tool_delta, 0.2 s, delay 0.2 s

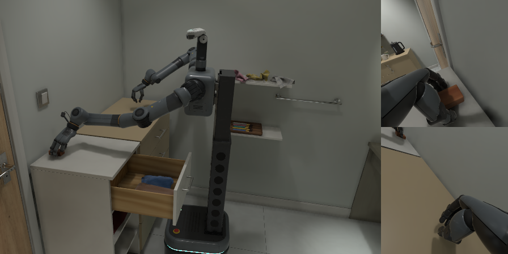R -364 698 2167, 0 100 -1, -97 -1 -25, 8, tips 17 35 123, 25 59 124, 6 59 124, -14 59 120. L -675 761 1438, -34 94 7, 19 -1 98, 55, tips 17 -11 124, 27 -84 125, 6 -81 125, -13 -40 67. Base. Camera 1735, 2 38 92, 100 -5 0

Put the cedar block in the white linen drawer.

R500500500500500500501t500500500i500500500m500500500r500500500 L500500500500500500488t500495500i500507500m500508500r500500500 B500500500
